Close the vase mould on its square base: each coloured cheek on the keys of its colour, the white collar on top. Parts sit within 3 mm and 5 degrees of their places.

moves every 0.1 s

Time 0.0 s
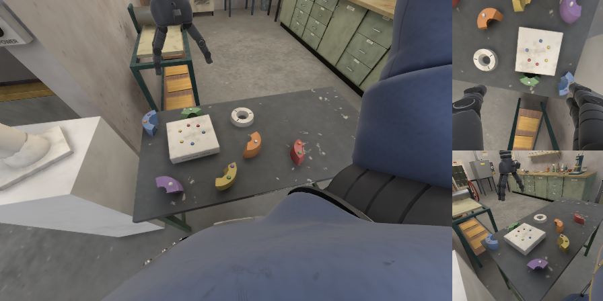C556 R463566390501600500406501466153t500408677i515590678m485590678e569459364

R499499499
B496499500
B484496500
B470492500
B457489500
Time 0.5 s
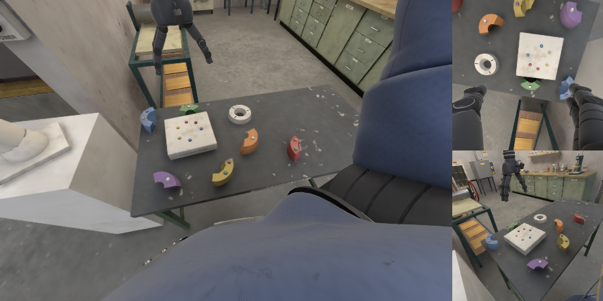C556 R464566389501600500406501466153t500408677i515590678m485590678e569459364

R502496495 B448487500
B443486500
B445487500
B451488500
B462490500
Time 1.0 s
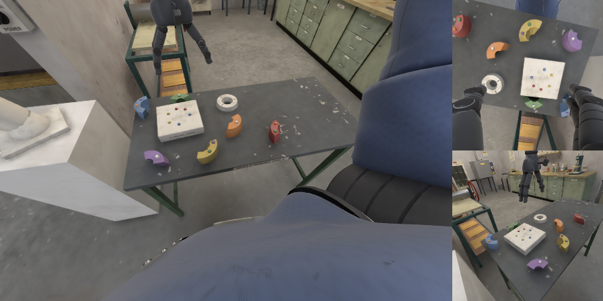C556 R463566390501600500406501466153t500408677i515590678m485590678e567459367

B476494500
hold
hold
hold
hold
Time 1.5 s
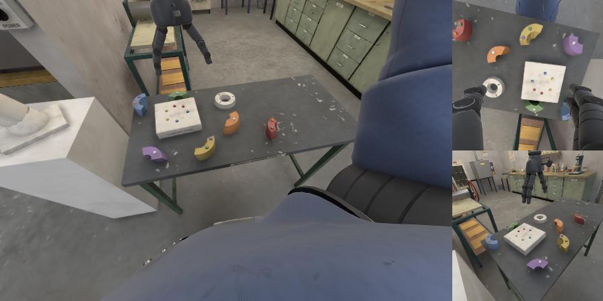C556 R463567390501600500406501466153t500408677i515590678m485590678e568460364

hold
hold
hold
hold
R505500498500495500500t500506500i500494500m500494500
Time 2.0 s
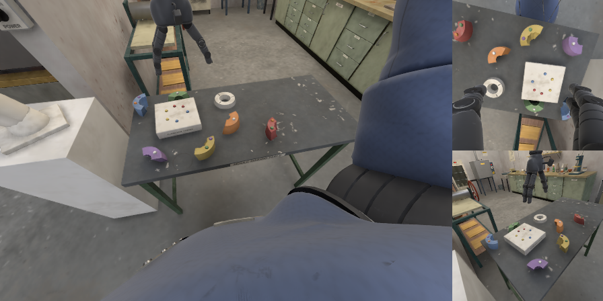C556 R463566390501600500406501466153t500408677i515590678m485590678e569459364

R514501496500489500500t500512500i500488500m500488500
R526508495500480500500t500511500i500489500m500489500
R536515494500471500500t500509499i500490499m500490499e533505497
R542521493501466500500t500507499i500489499m500489499e539507496
R544523493501464500500t500506500i500489500m500489500e541509496
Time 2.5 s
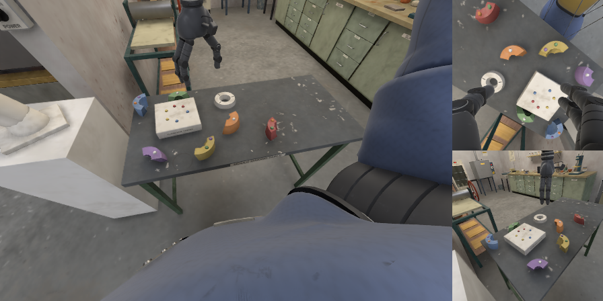C556 R480574387500600501432501427124t500425676i515571678m485571678e583461362

R545525492500463500500t500506500i500488500m500488500e541512496
R545526492500462500500t500507500i500488500m500488500e541513495
R545526493500462500500t500508500i500495500m500495500e540515495
R545526493500463499500t500508500i500495500m500495500e539516495
R545527492500463499500t500509500i500497500m500497500e543527499
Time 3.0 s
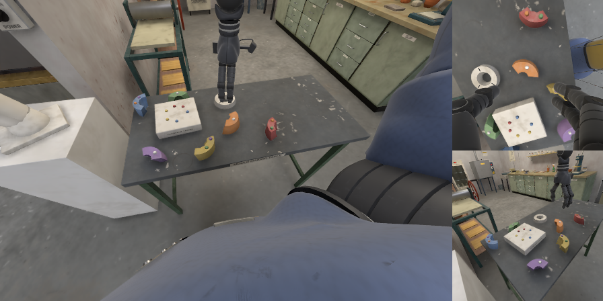C556 R504588384500600500494500400102t500435677i515559678m485559678e604467359

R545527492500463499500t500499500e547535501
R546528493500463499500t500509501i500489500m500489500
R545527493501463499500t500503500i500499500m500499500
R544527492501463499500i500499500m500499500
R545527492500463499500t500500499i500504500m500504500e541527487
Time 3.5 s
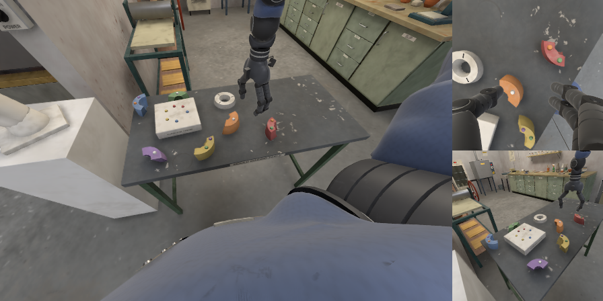C556 R528604380500600500559500419091t500441677i515555678m485555678e627483356

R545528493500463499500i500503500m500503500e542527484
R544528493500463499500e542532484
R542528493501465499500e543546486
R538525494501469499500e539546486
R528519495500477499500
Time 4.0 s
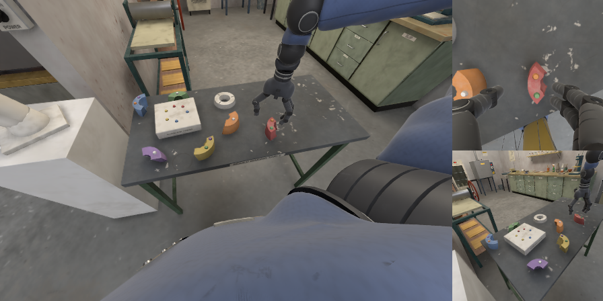C556 R550619377500600500595500468093t500441676i515557678m485557678e648503347

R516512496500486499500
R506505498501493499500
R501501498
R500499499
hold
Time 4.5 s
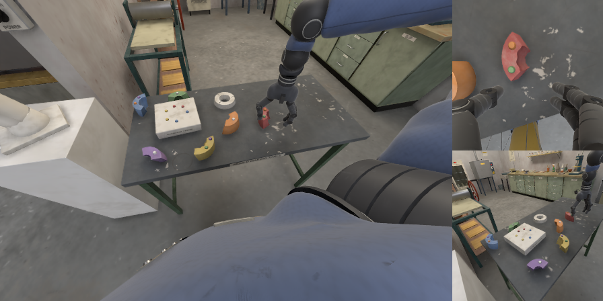C556 R553621377500600501597500477093t500441676i515557678m485557678e652507345

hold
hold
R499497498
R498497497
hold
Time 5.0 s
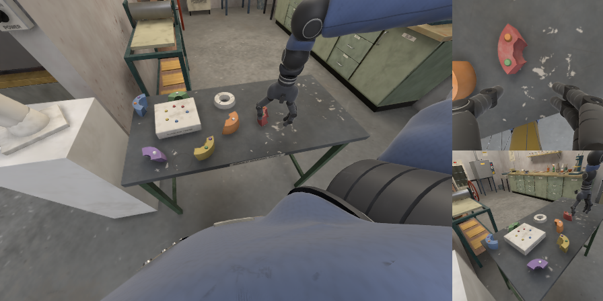C556 R553621377500600501597500477093t500441676i515557678m485557678e652507345

R499498499
hold
hold
R498494503
R496491509
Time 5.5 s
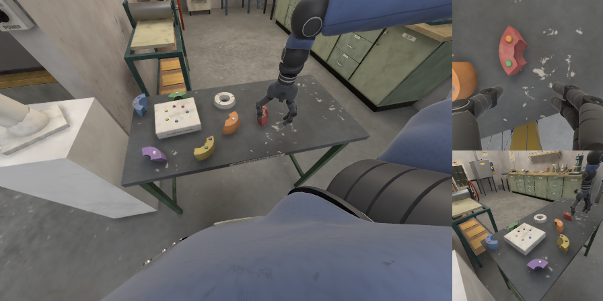C556 R553620378500600501597500477093t500441676i515557678m485557678e652507345

R491491521
R488494532499501500500e482490514
R486499538e478489517
R487503536
R490505526
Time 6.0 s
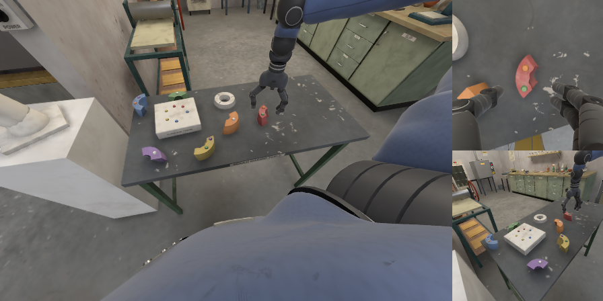C556 R547619395501600499597499476093t500441676i515557678m485557678e642501353

R494505516
hold
R499500501
hold
hold
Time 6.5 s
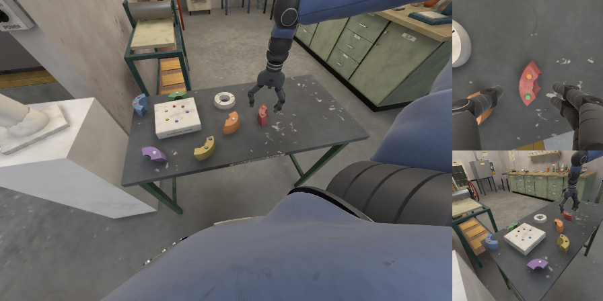C556 R546621398500600500597500476093t500441676i515557678m485557678e639501355

R499505498t500505500i500496500m500496500
R499513499t500512500i500488500m500488500
R500520499t500512500i500488500m500488500e501516506
R500522499t500512500i500488500m500488500e503524507
R500520498t500511500i500488500m500488500e503522506
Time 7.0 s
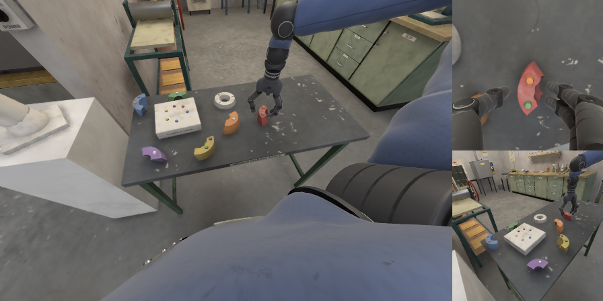C556 R546630398500600499597499476066t500456676i515544678m485544678e639507358

R500514499t500511500i500488500m500488500e501514504
R499506498t500512500i500488500m500488500
Rt500512500i500488500m500488500
Rt500512500i500488500m500488500
Rt500503499i500497499m500497499
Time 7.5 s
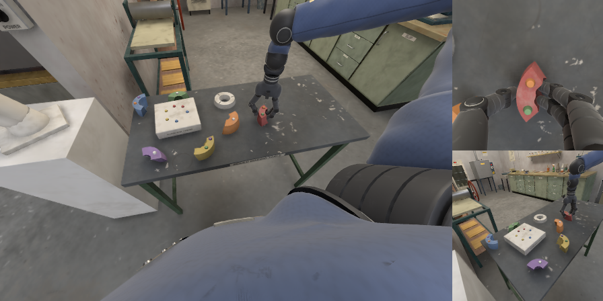C556 R546633398500600500597500477035t500471677i515527679m485528679e639510359

R500498499t500510496i500494497m500492497
R500493499t500518492i500488495m500486495
R498485499
R493473500500502500500t500519493i500486496m500485495
R486462501500505500500t500521492i500483494m500482494
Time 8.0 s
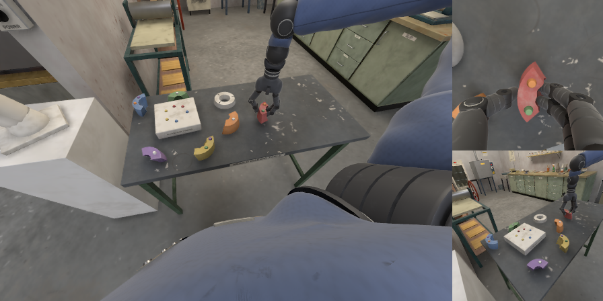C556 R544626398500600500597500474032t500473675i515527677m485528678e639508358

R471457502500510499500t500524491i500481494m500480493e478476508
R457458503500515499500e465471515
R445466505500520500500t500525490i500478493m500478493e455475521
R440475505500522500500e452480523
R438483505500523500500e449484524
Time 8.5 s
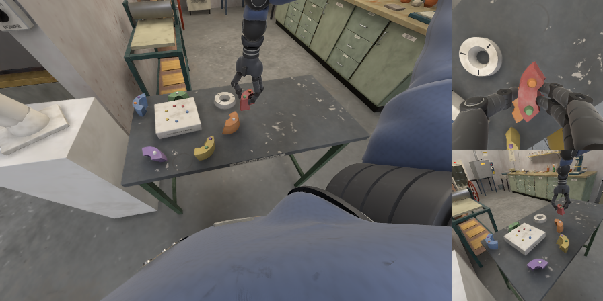C556 R520609401501600500583499445032t500474675i515527678m485528678e621495366

R437487505500523500500e446489524
R437491505500523501500e446494523
R436494505500523501500e444498522
R437497505501523501500e444500520
R436499505501524500500e443504519
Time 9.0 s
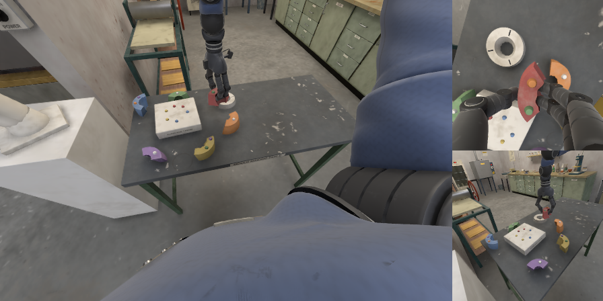C556 R487607405501600500553499415032t500474675i515527678m485528678e590490378

R436500506501524500500e442507517
R437502506500524501500e443509515
R437504505500523501500e443511513
R438506505501523500500e442513511
R441507504501522500500e441506504
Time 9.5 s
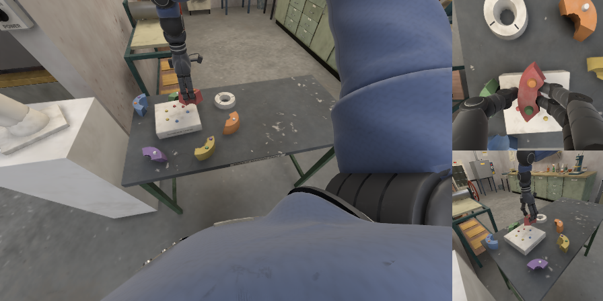C556 R453610408501600499512499401031t500474675i515527678m485528678e558494386

R447507504501520501500e446499499
R461505503501514501500e461501499
R476504501501509501500e476507501
R490502500e490507502
R498499500
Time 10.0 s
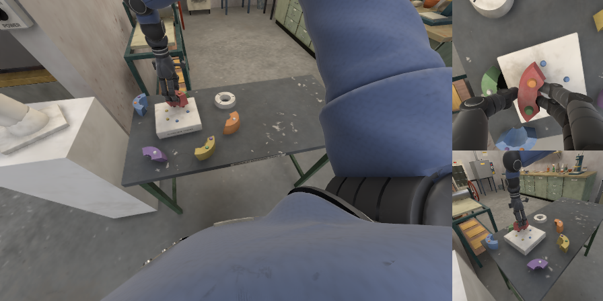C556 R439613410501600500493500400031t500474675i515527678m485528678e540495386

R500497500500500500500
R500498499500500500500
hold
R499503500497498500500
R498508501495496499500
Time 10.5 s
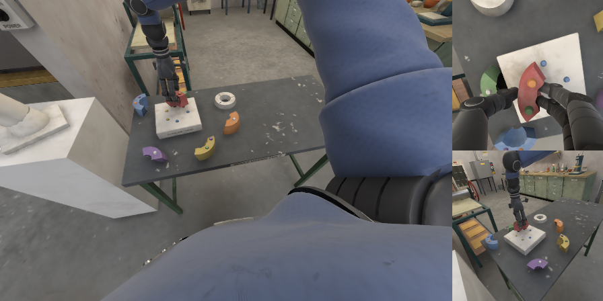C556 R438615410501600497495497400031t500474675i515527678m485528678e540496387

R498511501496497499500
R499510499m500477492
R500508498
R500505498
R500503499
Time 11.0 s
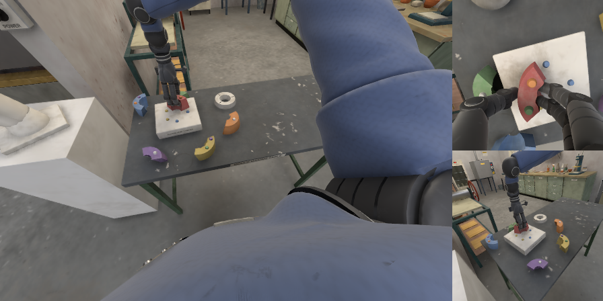C556 R438620410501600494496494400031t500474675i515527678m485527678e538500388

R499503499
R499501499
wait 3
R500499499t500513496i500489496m500488496
R500500499t500499500i500499500m500499500
Rt500499500i500501500m500501500
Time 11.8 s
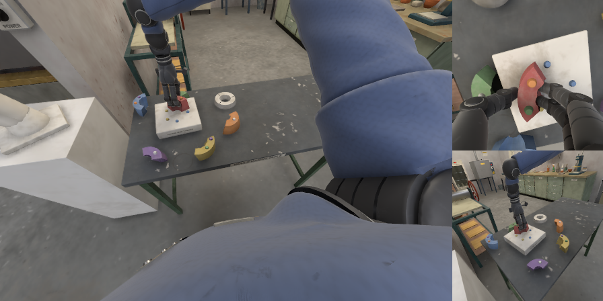C556 R438621411501600495496495400034t500472675i515528678m485528678e538501388

Rt500498500i500503500m500503500
R499498499t500497500i500504500m500504500
R499495499t500492500i500509500m500508500
R499487499t500482501i500517500m500516500
R501479497500499500500t500477501i500522500m500521500
R506469489500495500500m500517500e507480493
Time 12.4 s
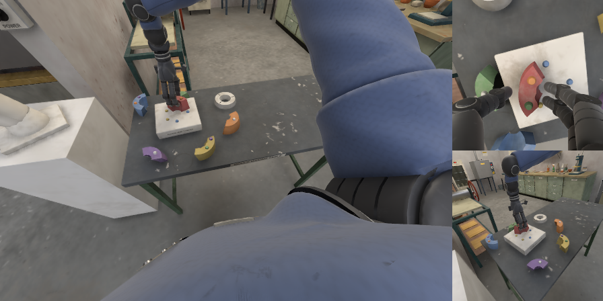C556 R438617410501600494497495400067t500455676i515544678m485544678e539498387

R513465477500490500500t500490500e515474490
R523473462501483500500e526476491
R531486450501478500500e533483494
R535497444501475500500e533487495
R535504443500474500500e532492496
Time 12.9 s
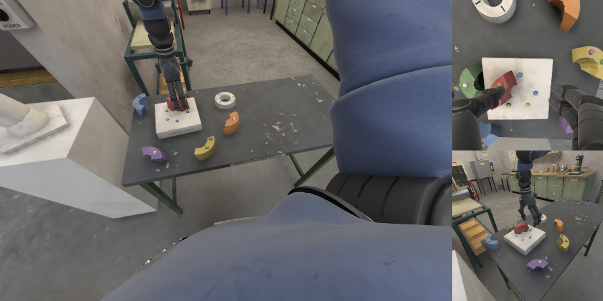C556 R451607391502600497528497404087t500445676i515554678m485554678e553486383

R535509443500475501500e530496497
R535511444500475501500e528499498
R535513443500475500500e524501499
R534515444500475500500e521504500
R533516447500476501500e518505500
